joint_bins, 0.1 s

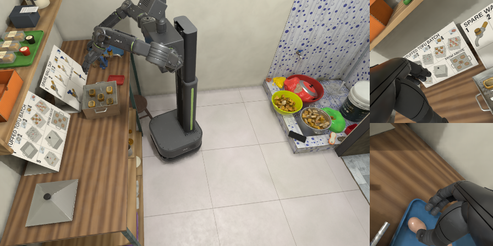R joints 95 87 -124 87 64 -29 42, 460 -577 50, 0 0 -100, 92 -39 0, 31, tips 13 17 104, 20 61 105, 6 61 105, -8 34 56, -18 33 50. L joints 151 39 -122 108 104 -70 62, 488 140 436, 0 0 -100, -100 0 0, 81, tips 13 10 103, 18 -89 104, 3 -90 105, -11 -90 102, -24 -88 86. Torso joints 740. Base. Camera 476 1242 1266, -25 -55 -80, -91 42 0

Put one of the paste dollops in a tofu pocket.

128 128 128 128 128 128 128 96 128 128 128 128 128 128 128 128 128 128 128 128 128 128 128 128 128 128 128 128 128 128 255 128 128 128 128 128 128 128 128 128 128 128 128 128 128 128 128 128 128 128
